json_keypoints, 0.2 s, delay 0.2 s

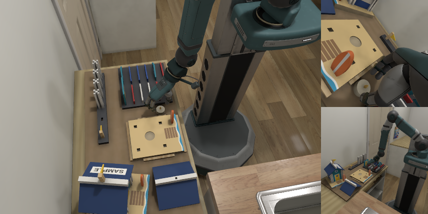R 190 -433 926, -3 4 -100, 28 -96 -5, 44, tips 15 18 124, 21 76 125, 4 76 126. Base. Camera 733 -542 1741, -54 11 -83, 19 98 1
{"arm": {"points": [193.8, -437.7, 1046.1, 181.6, -402.3, 927.8, 199.3, -463.2, 924.7], "thumb": [15.0, 17.5, 124.4], "index": [21.4, 75.9, 125.4], "middle": [3.6, 76.2, 125.7]}, "base": [0.0, 0.0, 0.000]}

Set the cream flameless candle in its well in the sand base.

{"arm": {"points": [193.2, -437.3, 1038.3, 181.4, -401.8, 919.9, 199.1, -462.9, 916.9], "thumb": [15.2, 17.8, 124.3], "index": [21.4, 76.0, 125.4]}}
